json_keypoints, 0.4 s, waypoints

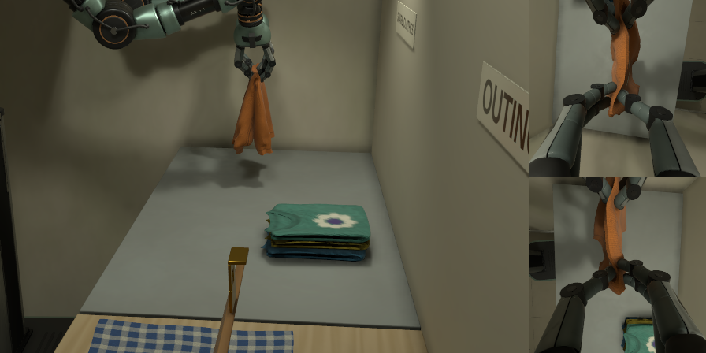R 633 -58 299, 10 35 -93, 99 -3 10, 3, tips 0 -11 146, 12 7 148, -12 13 146. L 634 51 301, 8 -36 -93, -99 3 -10, 3, tips 0 7 146, 12 -9 148, -12 -16 146. Base. Camera 600 -1797 628, 3 94 -33, 100 -3 2
{"right": {"points": [621.1, -100.5, 410.9, 621.8, -57.9, 298.1, 645.0, -58.6, 300.4], "thumb": [0.0, -10.7, 146.1], "index": [11.5, 6.7, 147.7], "middle": [-11.5, 12.7, 145.7]}, "left": {"points": [624.0, 93.6, 412.3, 622.9, 51.1, 299.5, 645.3, 50.5, 301.8], "thumb": [0.0, 7.3, 145.6], "index": [11.5, -9.2, 147.9], "middle": [-11.5, -15.6, 146.0]}, "base": [0.0, 0.0, 0.000]}

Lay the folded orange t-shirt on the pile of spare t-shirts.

{"right": {"points": [624.2, -98.1, 411.3, 625.7, -55.5, 298.7, 645.6, -55.7, 300.6], "thumb": [0.0, -0.1, 141.6], "index": [11.5, -2.7, 144.1], "middle": [-11.5, 8.4, 144.7]}, "left": {"points": [623.4, 96.1, 412.2, 625.1, 53.9, 299.4, 645.0, 53.7, 301.6], "thumb": [0.0, -2.5, 141.2], "index": [11.5, 1.0, 143.1], "middle": [-11.5, -10.6, 144.3]}, "base": [0.0, -0.2, 0.000]}
